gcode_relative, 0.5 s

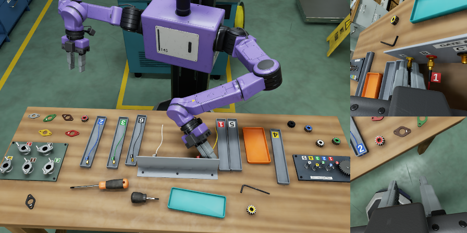R 419 -330 153, 37 0 -93, 0 -100 0, 38. L 578 293 40, 44 75 -50, 19 -62 -76, 8. Base. Camera 1128 356 950, -59 -22 -78, -34 94 0

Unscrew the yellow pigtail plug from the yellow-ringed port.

T2 G91 G1 X-0.7 Y1.1 Z0.5 A-60.2 B-14.9 C8.7 S0.0
